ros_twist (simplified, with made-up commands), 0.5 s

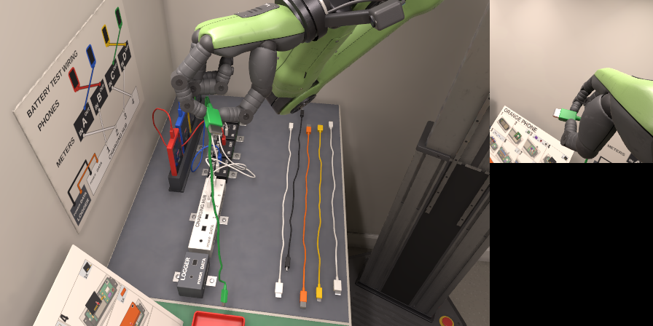R 504 -328 545, 55 -9 -83, 56 -69 45, 3, tips 18 34 106, 19 59 109, 6 44 63, -10 42 56. Base. Camera 761 -127 824, -59 -35 -73, -52 86 0

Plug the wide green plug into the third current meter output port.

twist: {linear: {x: 0.000, y: 0.000, z: 0.000}, angular: {x: 0.00, y: 0.00, z: 0.00}}
gripper: {position: 0.000}
thumb: {thumb_x: 0.000, thumb_y: 0.000, thumb_z: 0.000}
index: {index_x: 0.000, index_y: 0.000, index_z: 0.000}
middle: {middle_x: 0.000, middle_y: 0.000, middle_z: 0.000}
ring: {ring_x: 0.000, ring_y: 0.000, ring_z: 0.000}
cmd_vel: {linear: {x: 0.000, y: 0.000}, angular: {z: 0.000}}
